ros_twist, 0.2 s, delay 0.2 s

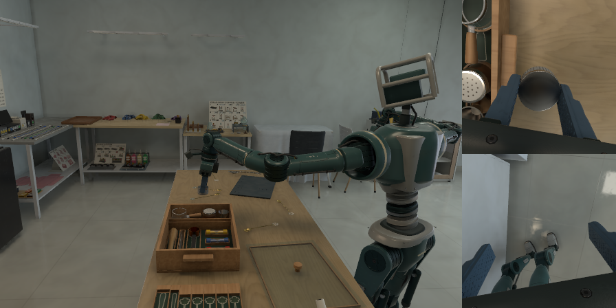R 372 -376 1164, 21 11 -97, -19 -97 -15, 110. L 488 621 1092, 11 13 -99, 79 -61 1, 43. Base. Camera -632 1269 1577, 79 -55 -25, -57 -82 2

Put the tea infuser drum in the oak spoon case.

right_twist: {linear: {x: 0.000, y: 0.000, z: 0.000}, angular: {x: 0.00, y: 0.00, z: 0.00}}
right_gripper: {position: 0.110}
left_twist: {linear: {x: -0.015, y: 0.030, z: -0.001}, angular: {x: 0.03, y: 0.02, z: 0.09}}
left_gripper: {position: 0.035}
cmd_vel: {linear: {x: 0.000, y: 0.000}, angular: {z: 0.00}}
